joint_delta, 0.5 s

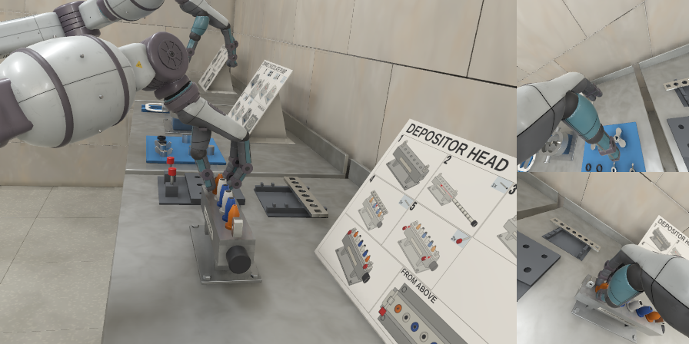R joints -39 84 89 117 71 -73 43, 624 -580 110, 4 2 -100, 94 -33 3, 7, tips 21 43 153, 34 71 155, 9 72 154. L joints 141 12 -74 82 -113 97 -115, 819 -127 298, 0 0 -100, -100 0 0, 119, tips 21 13 152, 30 -130 154, 6 -130 154. Torso joints 278. Camera 207 -1337 399, 53 80 -29, 84 -53 9

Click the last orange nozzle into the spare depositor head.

R520510512490515473492505t500496500i500504500m500504500 L500500500500500500500500
